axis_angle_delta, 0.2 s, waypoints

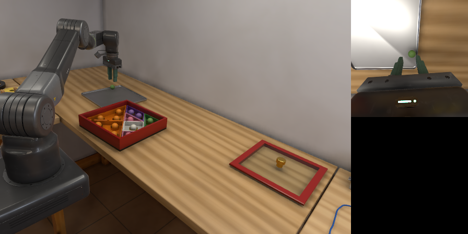R 658 488 72, 2 2 -100, -7 100 2, 35. Base. Camera -121 -704 538, 67 59 -44, 69 -72 9

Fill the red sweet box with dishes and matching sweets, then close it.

position: 0.6 0.8 -1.6; rotation: 0.80 -0.59 0.05 0.4
base: 0.0 0.0 0.0
